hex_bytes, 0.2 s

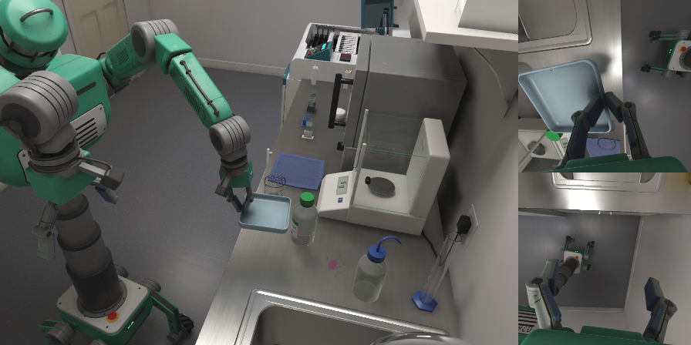R -276 461 448, 0 100 0, -42 0 -91, 116. L -30 695 755, 13 99 -3, -98 13 14, 3. Base. Camera 897, 1 61 79, 100 -2 0

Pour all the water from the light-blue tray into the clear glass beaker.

80080080080080080000084B8229A38347DB83EFFF800800800
